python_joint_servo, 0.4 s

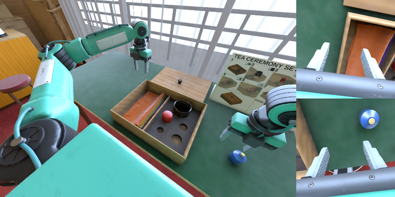R joints 93 40 -83 129 -84 95 -90, 419 -126 144, 2 0 -100, -1 -100 0, 65. L joints 97 63 -84 99 95 -102 36, 576 396 189, 0 0 -100, -1 -100 0, 60. Torso joints 537. Base. Camera 122 46 529, 58 39 -72, 55 -83 0
right.servo_j([1.622, 0.706, -1.446, 2.257, -1.463, 1.666, -1.571])
right.gripper.move(0.065)
left.servo_j([1.688, 1.094, -1.458, 1.724, 1.656, -1.772, 0.636])
left.gripper.move(0.060)
torso.move(0.537)
base.move(0.000, 0.000, 0.000)

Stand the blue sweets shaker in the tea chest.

right.servo_j([1.598, 0.840, -1.439, 2.312, -1.476, 1.671, -1.651])
base.move(0.000, 0.000, -0.001)
